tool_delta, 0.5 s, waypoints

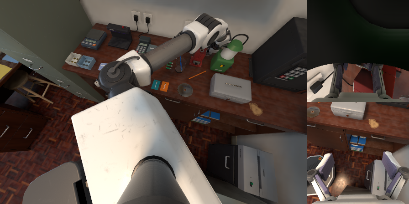R 552 386 -130, 11 63 77, 99 -7 -9, 96. L 444 618 672, 14 87 48, -25 50 -83, 34. Camera 707, 0 93 36, 100 0 0

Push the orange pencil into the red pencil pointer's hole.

R500500499500500500500 L490522422493502486500
